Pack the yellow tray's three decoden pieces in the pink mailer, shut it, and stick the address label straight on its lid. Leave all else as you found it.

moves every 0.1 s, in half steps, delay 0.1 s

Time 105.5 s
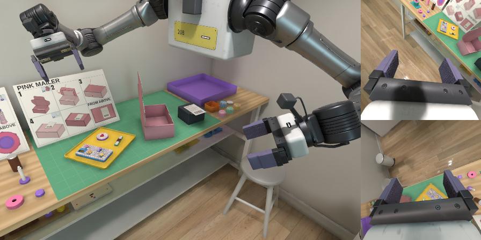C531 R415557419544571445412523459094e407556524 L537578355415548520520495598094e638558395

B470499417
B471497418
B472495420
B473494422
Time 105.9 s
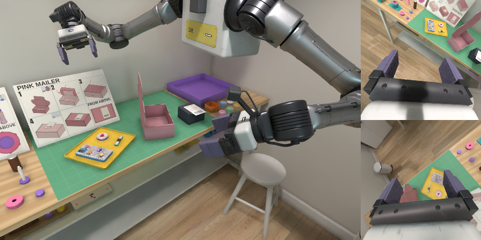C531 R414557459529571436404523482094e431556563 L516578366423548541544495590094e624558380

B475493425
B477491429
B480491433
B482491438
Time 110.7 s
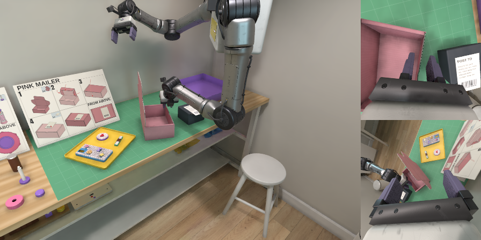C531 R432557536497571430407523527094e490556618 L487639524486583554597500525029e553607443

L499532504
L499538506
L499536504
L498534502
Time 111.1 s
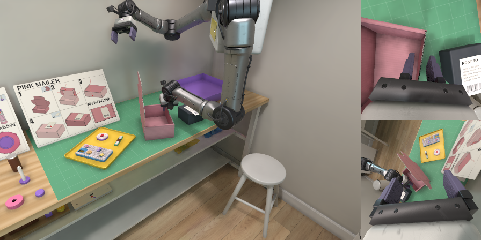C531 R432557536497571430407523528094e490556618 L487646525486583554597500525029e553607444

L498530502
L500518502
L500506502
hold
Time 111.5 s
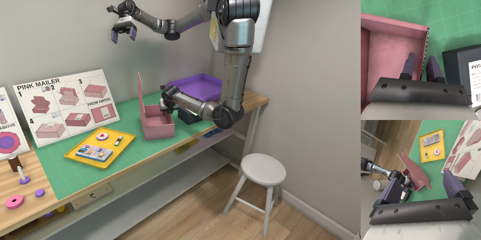C531 R432557536497571430407523528094e490556618 L487651526486583554597500525029e553607444

L500500500500500500470
hold
hold
hold
hold
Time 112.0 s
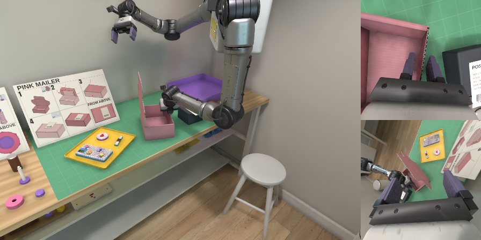C531 R432557536497571430407523527094e490556618 L487651526486583554597500525020e553607444

hold
hold
hold
L502500498500502500500
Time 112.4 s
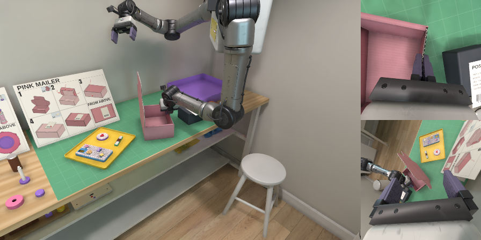C531 R432557536497571430407523528094e490556618 L487651526486583554597500525003e553607444

L510500488500510500500e493500475
L521500475500518500500e491498457
L533498461500526500500
L542498455502532500500
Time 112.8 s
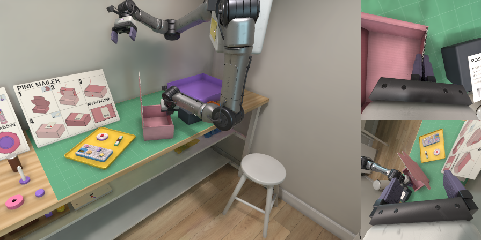C531 R432557536497571430407523527094e490556618 L490651522491583555599500515003e551607436

L543500450500536500500
L540500449500536500500
L537498450500536500500
L533500450500536500500
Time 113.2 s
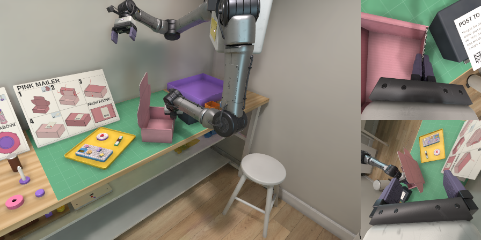C531 R432557536497571430407523527094e490556618 L500651511506583556599500489003e550604422

L529500453500536500500
L525500454500536500500
L521500455500536500500
L518500458500536500500
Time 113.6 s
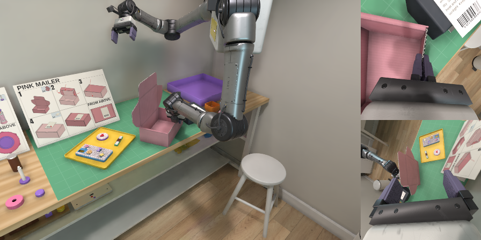C531 R432557536497571430407523527094e490556618 L506651501521583552592500462003e545601412

L514500460500536500500
L509500463500536500500e463486471
L503500467500536500500
L500500469500536500500
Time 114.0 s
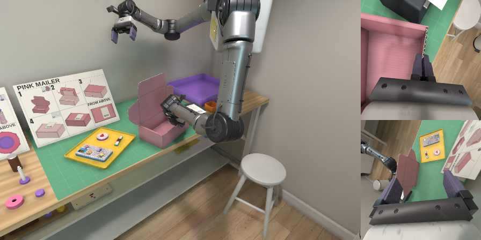C531 R432557536497571430407523528094e490556618 L509651492535583544578500438003e538598405

L496500472500536500500
L493500475500536500500
L487500478500536500500
L484500481500536500500
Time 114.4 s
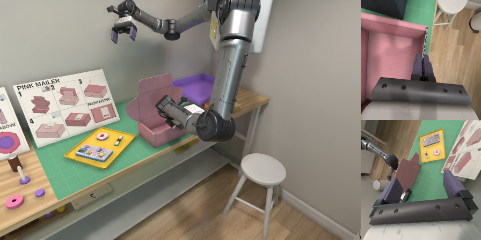C531 R432557536497571430407523528094e490556618 L508651487544583534561500421003e532597404

L480500484500536500500
L479500486500534500500
L475500489500534500500
L474500491500534500500
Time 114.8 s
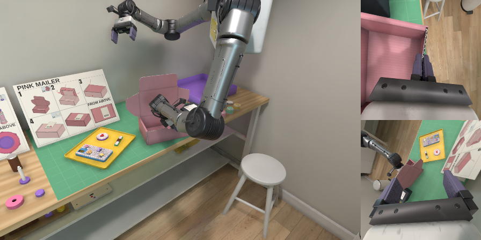C531 R432557536497571430407523528094e490556618 L503651482552583520535500406003e521595407

L478500494500528500500
L485500495500520500517
L493500497
L498500498500502500500
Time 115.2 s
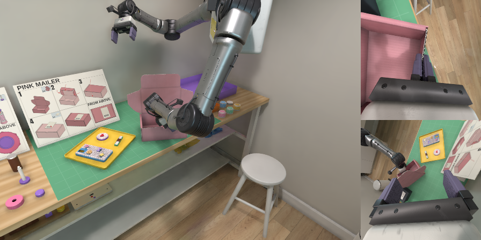C531 R432557536497571430407523528094e490556618 L499651481555583509516500401003e515594409

hold
hold
hold
hold
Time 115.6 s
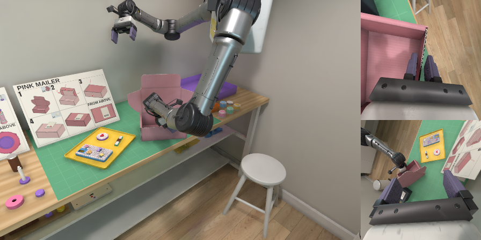C531 R432557536497571430407523527094e490556618 L499651481555583509516500401020e515594409

hold
L495476497500504502500
L489454494501512504540
L477450486504522507540
L472458483506530511540
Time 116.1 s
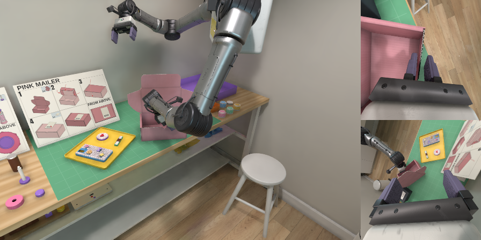C531 R432557536497571430407523527094e490556618 L497645480554584506510501401020e512592407

L469468480507532513540
L467478478505534513540
L465486481505534513540
L465492481506534511540
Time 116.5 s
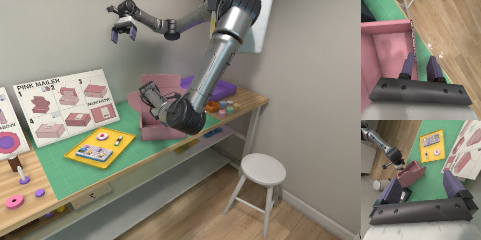C531 R432557536497571430407523527094e490556618 L491639476547588499488505401036e507588405

L467494480506536511540
L467496480505536513540
L468498482502534512500
L468498484502534510500
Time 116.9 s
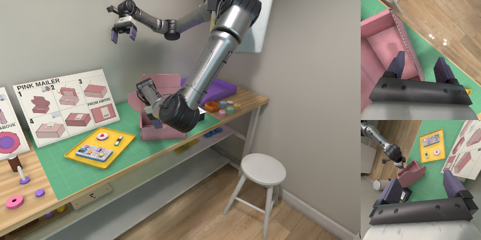C531 R432557536497571430407523528094e490556618 L483637471536593491458507409077e501583403

L467500487502536510500
L467502487502536510500
L469502488502536510500
L469504488500536510500
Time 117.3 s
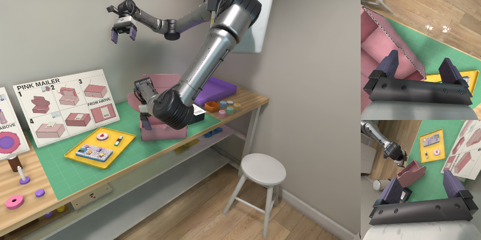C531 R432557536497571430407523528094e490556618 L476637468525595484435504424094e496580402

L469504488498536509500
L469504490498536509500
L470504492498536509500
L472506492497536507500
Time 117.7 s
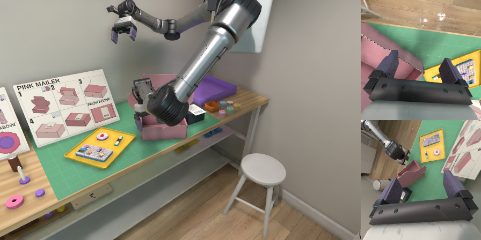C531 R432557536497571430407523528094e490556618 L469638466513597477416499445094e492577402

L472506494497536507500e478482503
L472506494497536507500
L470506494496536509500
L472508494496534509500
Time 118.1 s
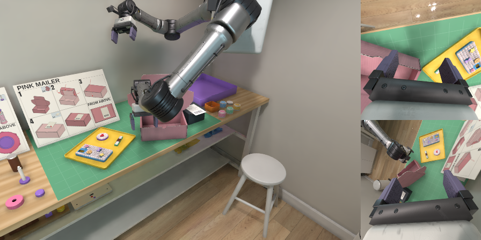C531 R432557536497571430407523528094e490556618 L463640464501596473405493470094e488573403

L473508495495534507500
L473508495495536507500
L473508497495536507500
L475508497495536507500
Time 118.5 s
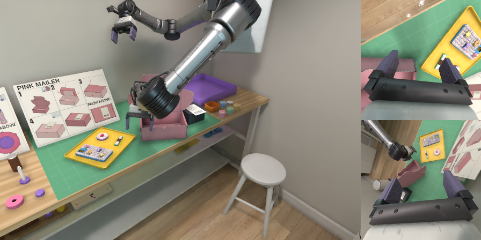C531 R432557536497571430407523528094e490556618 L456642463488595471401487497094e486571403

L475506497495536507500
L475506497493536507500
L475506499493536507500
L476506501493536507500
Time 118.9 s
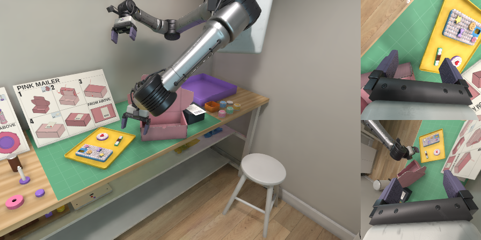C531 R432557536497571430407523527094e490556618 L451643463475593472405482525094e484569403

L478506501493536506500
L478506501493536506500
L478504501493534507500
L480506502493534507500e488486502
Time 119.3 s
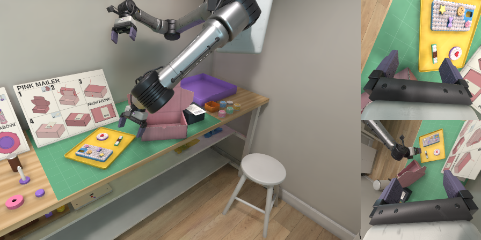C531 R432557536497571430407523528094e490556618 L446644463463590475416480551094e482567403

L480506504491536508500
L480504504491536508500
L482504504491534506500
L482502504491534506500
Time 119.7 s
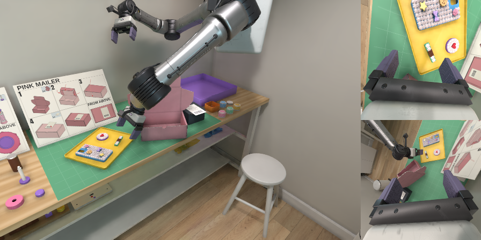C531 R432557536497571430407523527094e490556618 L442646464452586481434480573094e479564404

L483502508491536508500
L485502507489536508500
L485502507489534508500
L486502509489534508500
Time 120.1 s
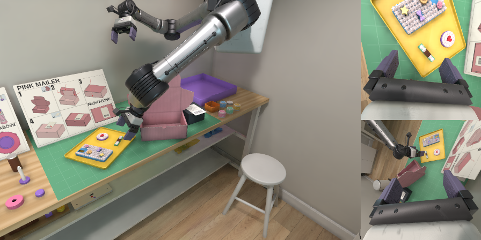C531 R432557536497571430407523528094e490556618 L438646465444582489457483589094e478562404

L488502509489534506500
L488500511489534506500
L488500511489534508500e487486507
L492500510488534509500
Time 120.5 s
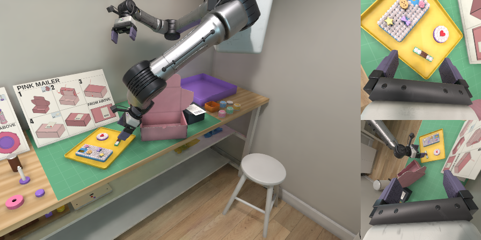C531 R432557536497571430407523528094e490556618 L435646467438579497480488597094e476560405

L492498510488534509500
L492500512489532508500
L494500511491526506500
L498500509493518504500
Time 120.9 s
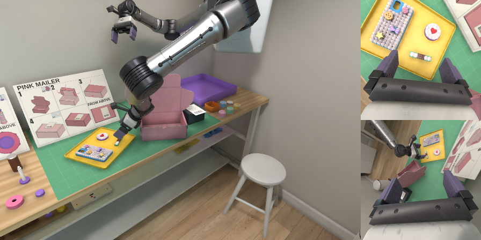C531 R432557536497571430407523527094e490556618 L433646469433574507508498600094e474557406

L499500504496508503500
L500500500
hold
hold
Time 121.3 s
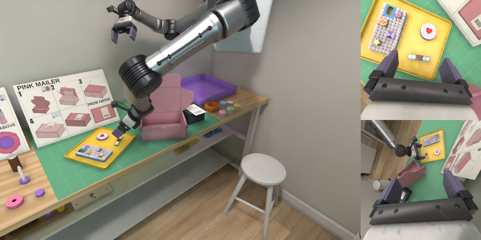C531 R432557536497571430407523527094e490556618 L433646470432573509514500599094e473557407

L488514502
L476528505
L473536506
L474538503
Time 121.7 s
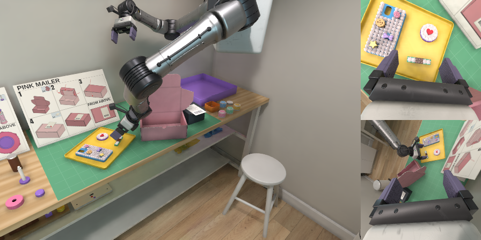C531 R432557536497571430407523528094e490556618 L429651471432573509514500599094e473560411

L482538502
L491532504502500500469
L496528501
L500526500500500500500
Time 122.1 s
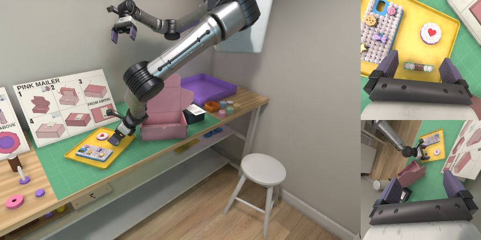C531 R432557536497571430407523528094e490556618 L426659471433573510514499599091e475565415

L502516500
hold
L500500498
hold
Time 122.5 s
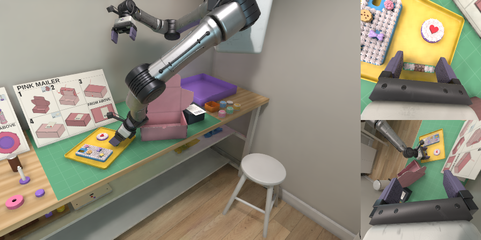C531 R432557536497571430407523527094e490556618 L426661471433573510514500599074e475566416

hold
L502474502
L505446503e481462477
L514424509500500498500e478448472
L530414518500498498500e482450473
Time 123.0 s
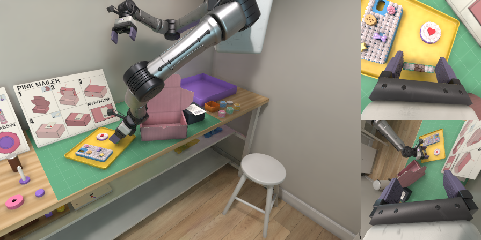C531 R432557536497571430407523528094e490556618 L427655472432573510514500599074e474562413

L554424532500492498500e487470488
L572442540498486500500e493496507
L584458550498480502500e497518527
L587472554498478502500
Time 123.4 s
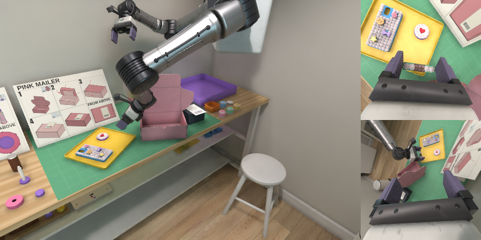C531 R432557536497571430407523527094e490556618 L440638479432574504506500600074e471557412

L585492556498476500500
L579510555500476500500
L563520548502480502500
L544520534502486502500
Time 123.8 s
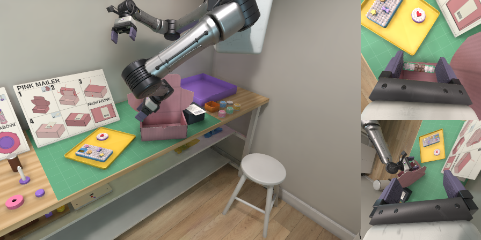C531 R432557536497571430407523527094e490556618 L458637491432573492489501599074e474568424

L522512516
L507504505500498500500
hold
hold
